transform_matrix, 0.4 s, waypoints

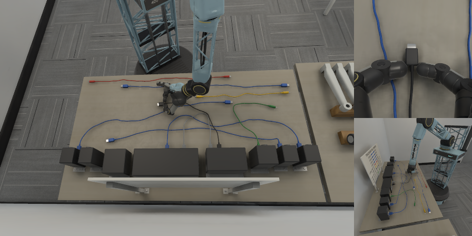R 512 -247 17, -38 -56 -74, -88 47 10, 12, tips 0 -20 158, 30 106 170, 0 15 160, -30 116 164. Base. Camera 992 -383 976, -36 14 -92, 53 85 -7
matrix: -0.290 -0.877 -0.384 0.512 -0.684 0.470 -0.558 -0.247 0.670 0.100 -0.736 0.017; gripper: 0.012; thumb: 0.000 -0.020 0.158; index: 0.030 0.106 0.170; middle: 0.000 0.015 0.160; ring: -0.030 0.116 0.164
base: 0.000 0.000 0.000

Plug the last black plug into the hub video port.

matrix: -0.170 -0.951 -0.260 0.540 -0.721 0.299 -0.625 -0.240 0.672 0.081 -0.736 0.067; gripper: 0.000; thumb: 0.000 -0.011 0.154; index: 0.030 0.099 0.174; middle: 0.000 0.001 0.153; ring: -0.030 0.106 0.171
base: 0.000 0.000 -0.001
